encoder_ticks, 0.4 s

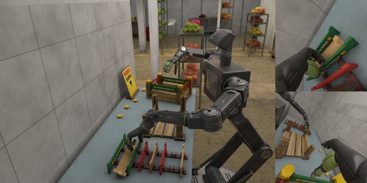R joints 90 124 -74 127 142 -57 -48, 280 -365 276, 30 28 -91, 67 62 41, 96, tips 15 -12 123, 21 106 124, 4 106 125, -13 107 122, -28 104 102. L joints 81 46 -93 85 50 -54 28, 624 274 63, 11 31 -95, -94 33 -1, 19, tips 15 -30 125, 24 -64 126, 7 -63 126, -10 -40 66, -22 -39 60. Torso joints 429. Base. Camera 618 1231 804, -3 -92 -39, -100 7 -7
3073,3464,1209,3491,3660,1403,1505,96,15,-12,123,21,106,124,4,106,125,-13,107,122,-28,104,102,2975,2569,991,3015,2619,1438,2372,19,15,-30,125,24,-64,126,7,-63,126,-10,-40,66,-22,-39,60,429,0,0,2048

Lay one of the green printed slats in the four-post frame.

3073,3464,1209,3490,3661,1403,1505,96,15,-12,123,21,106,124,4,106,125,-13,107,122,-28,104,102,2956,2564,990,3006,2601,1453,2382,3,15,-36,125,24,-55,126,7,-55,126,-10,-40,66,-21,-39,60,430,0,0,2048
